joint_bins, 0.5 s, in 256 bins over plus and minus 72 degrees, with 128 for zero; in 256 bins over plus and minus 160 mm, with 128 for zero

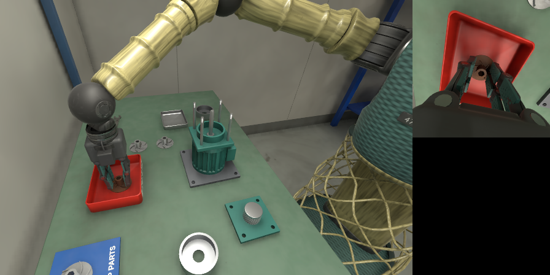R joints 108 32 47 73 -63 -65 -52, 913 -285 794, 0 0 -100, -99 15 0, 32. Torso joints 549. Camera 869 151 1234, -37 -70 -61, -90 43 5

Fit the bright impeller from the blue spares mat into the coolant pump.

133 128 128 128 130 124 128 74 128
